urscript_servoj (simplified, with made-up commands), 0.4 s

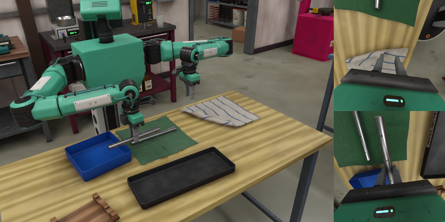R joints 90 34 -83 105 91 -96 -21, 555 -115 95, 1 0 -100, 100 3 1, 19. L joints 91 63 -79 133 98 -99 -21, 418 259 124, 1 0 -100, -100 3 -1, 32. Torso joints 505. Base. Camera 1462 -489 736, -76 44 -48, 53 85 -4
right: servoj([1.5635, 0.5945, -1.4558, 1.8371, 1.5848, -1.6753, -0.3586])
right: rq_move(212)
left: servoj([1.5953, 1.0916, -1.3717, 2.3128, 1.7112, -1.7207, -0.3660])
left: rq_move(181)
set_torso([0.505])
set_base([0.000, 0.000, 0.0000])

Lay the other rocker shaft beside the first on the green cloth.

right: servoj([1.5649, 0.4527, -1.4609, 1.9498, 1.5991, -1.6641, -0.0632])
right: rq_move(255)
left: servoj([1.5935, 1.0925, -1.3728, 2.3139, 1.7086, -1.7188, -0.3662])
set_torso([0.506])
set_base([0.000, 0.000, -0.0002])
